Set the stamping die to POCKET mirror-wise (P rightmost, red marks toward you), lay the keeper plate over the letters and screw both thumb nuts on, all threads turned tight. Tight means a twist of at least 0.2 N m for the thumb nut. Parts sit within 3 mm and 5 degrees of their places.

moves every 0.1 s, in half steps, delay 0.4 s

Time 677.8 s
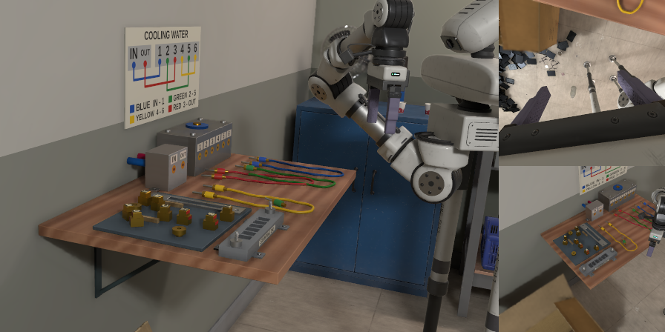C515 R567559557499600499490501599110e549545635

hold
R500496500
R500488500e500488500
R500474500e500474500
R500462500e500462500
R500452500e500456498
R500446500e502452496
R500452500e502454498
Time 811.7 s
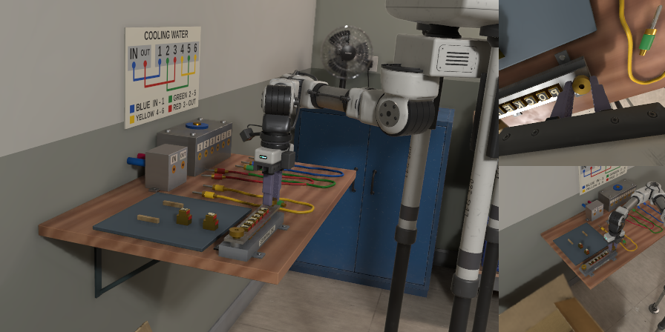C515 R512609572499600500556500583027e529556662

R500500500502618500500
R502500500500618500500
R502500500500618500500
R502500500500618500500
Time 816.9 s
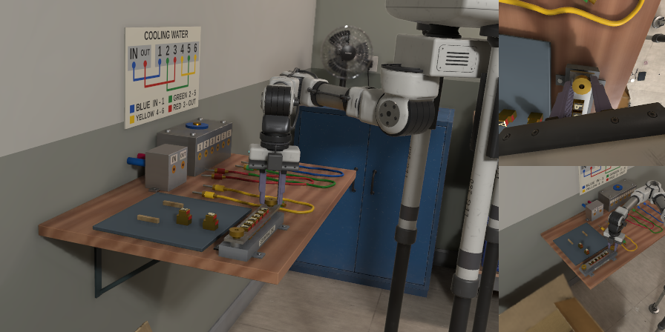C515 R512609571499600501600501492029e529554661

R502500500500572500500
R502500500500570500500
R502500500500570500500e502498502
R502500500500570500500
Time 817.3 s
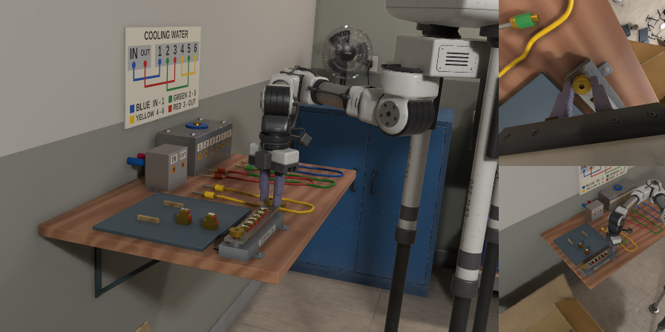C515 R512609571499600501567501426029e529552661

R502500500500570500500
R502500500500570500500
R502500498500570500500
R502500498500570500500e500498500
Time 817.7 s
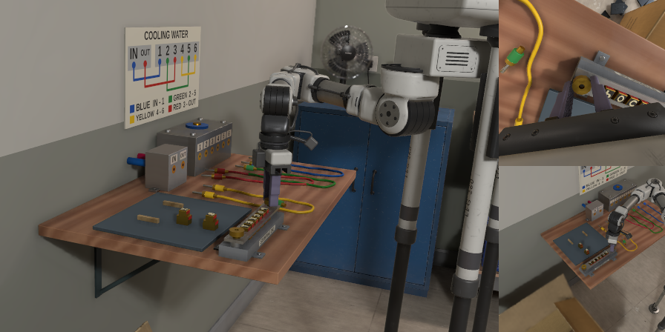C515 R512609572500600501523501403029e529550661

R500500500500486500500
hold
hold
hold
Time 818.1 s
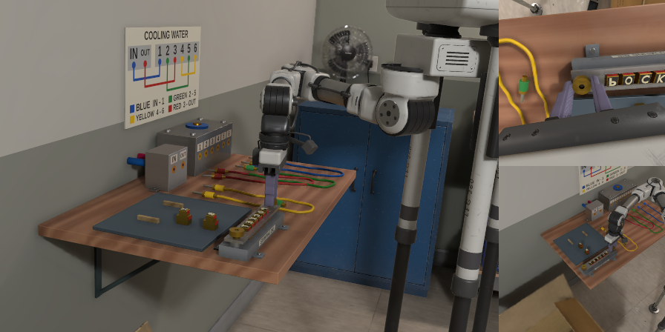C515 R512609572500600500481500402029e530549662

hold
R498500500500532500500
R498500500500558500500
R498500500500548500500
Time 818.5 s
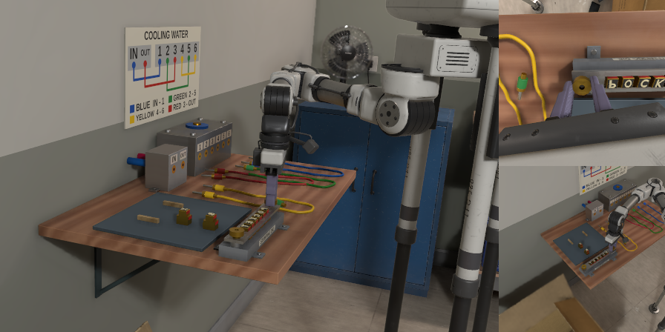C515 R512609572500600500487500401028e530550662

hold
R500500500
hold
R500500500502504500500
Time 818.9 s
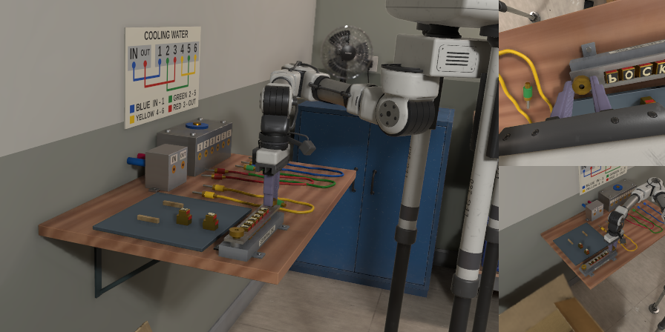C515 R512609572500600500463500407027e530549662

R500500500502518500500
R500500500502532500500
R500500500500528500500
hold
hold
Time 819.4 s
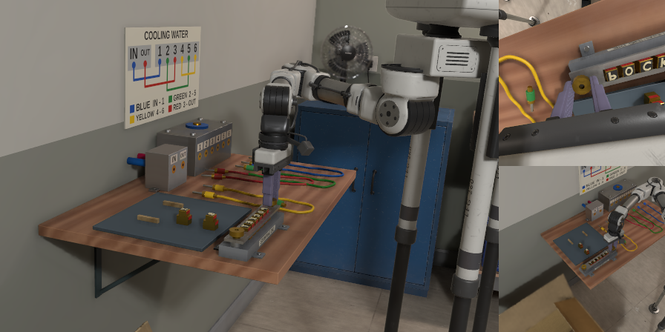C515 R512609572500600500460500408027e530549662

R500500500500504500515
hold
hold
R500500500500502500500
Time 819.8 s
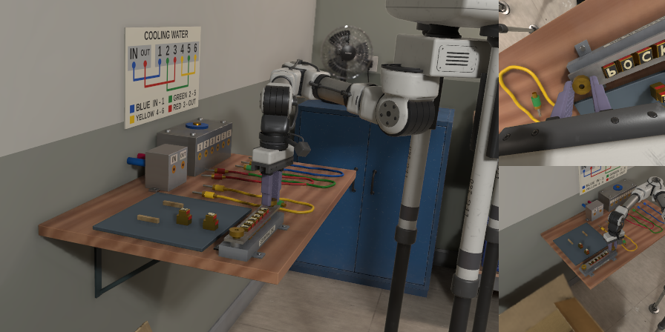C515 R512609572500600500447500415027e530548662

hold
hold
R500498500
R500488500
R500474500
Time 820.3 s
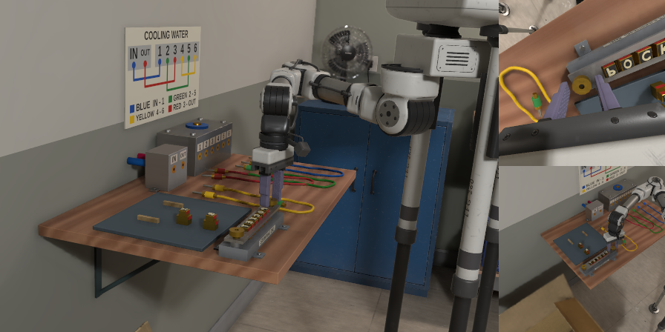C515 R512609572500600500446500416042e530548662

R500454500
R500436500500500500538
R500424500
R500418500e503466494
R498420500
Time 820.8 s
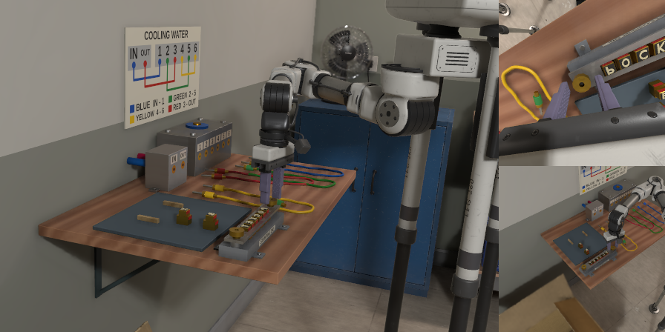C515 R512606572500600500446500416042e530546662

R500428500
R500446500
R500464500
R500482500
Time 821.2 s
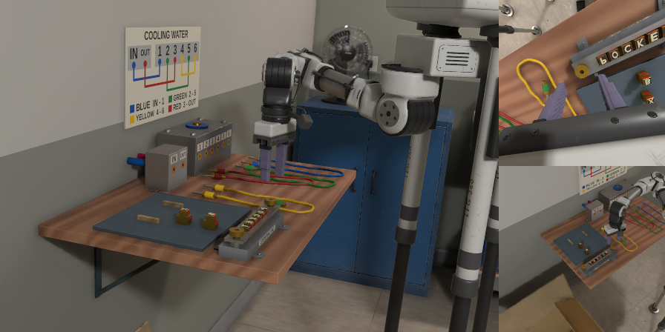C515 R512592572499600500446500416059e531539661

hold
hold
hold
hold
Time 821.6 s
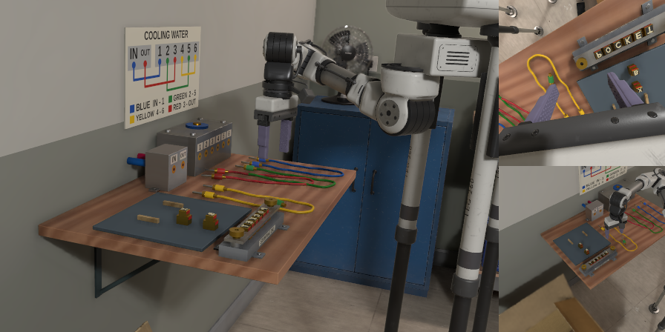C515 R512580572499600500446500416080e532534660

hold
hold
hold
hold
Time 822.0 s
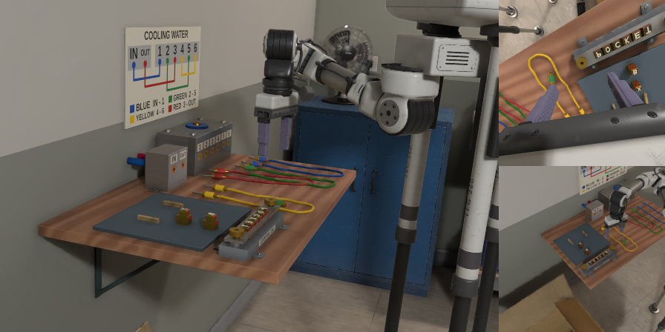C515 R512579572500600500446500416080e532533660

hold
hold
hold
hold
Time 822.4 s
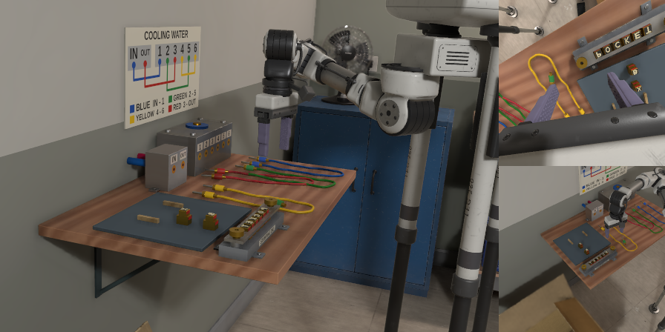C515 R512579572500600500446500416080e532533660

done
